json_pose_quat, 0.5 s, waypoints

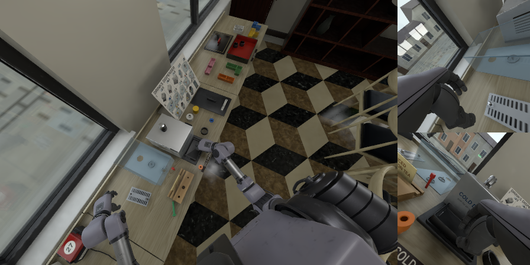R 402 -186 63, 20 7 -98, 79 58 21, 15, tips 15 32 124, 22 62 125, 5 61 125, -11 41 59, -27 38 54. L 410 364 146, 3 6 -100, -100 0 -3, 50, tips 15 -14 125, 23 -79 126, 5 -79 125, -11 -40 66, -27 -37 60. Base. Camera 208 -33 942, 32 -22 -92, -57 -82 0
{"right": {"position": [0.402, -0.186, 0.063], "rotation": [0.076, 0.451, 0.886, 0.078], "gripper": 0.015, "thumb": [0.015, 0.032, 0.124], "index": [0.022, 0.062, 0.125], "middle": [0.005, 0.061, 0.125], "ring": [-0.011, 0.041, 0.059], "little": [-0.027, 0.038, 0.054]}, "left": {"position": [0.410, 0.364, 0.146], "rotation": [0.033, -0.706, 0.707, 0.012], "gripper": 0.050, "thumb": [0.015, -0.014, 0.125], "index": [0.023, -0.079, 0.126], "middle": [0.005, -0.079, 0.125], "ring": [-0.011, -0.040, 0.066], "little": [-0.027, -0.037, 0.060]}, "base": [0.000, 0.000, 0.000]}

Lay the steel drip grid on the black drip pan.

{"right": {"position": [0.397, -0.277, 0.150], "rotation": [0.043, 0.421, 0.905, 0.044], "gripper": 0.016, "thumb": [0.015, 0.031, 0.125], "middle": [0.005, 0.062, 0.125], "ring": [-0.011, 0.040, 0.066], "little": [-0.027, 0.037, 0.059]}, "left": {"position": [0.425, 0.344, 0.074], "rotation": [0.065, -0.871, 0.486, 0.022], "gripper": 0.029, "thumb": [0.016, -0.030, 0.123], "index": [0.022, -0.068, 0.125], "middle": [0.005, -0.069, 0.124], "ring": [-0.011, -0.040, 0.064], "little": [-0.027, -0.037, 0.058]}}
